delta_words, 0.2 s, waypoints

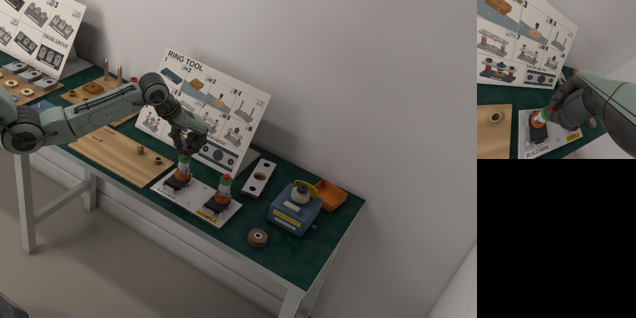R 11 941 1263, 1 100 0, 92 -1 39, 7, tips 19 41 149, 31 68 150, 8 66 149, -13 52 68. Camera 1863, 11 60 79, 98 -18 0

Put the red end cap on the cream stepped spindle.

R left 1 down 4 close 7t502521493i498488496m500492496r500500500
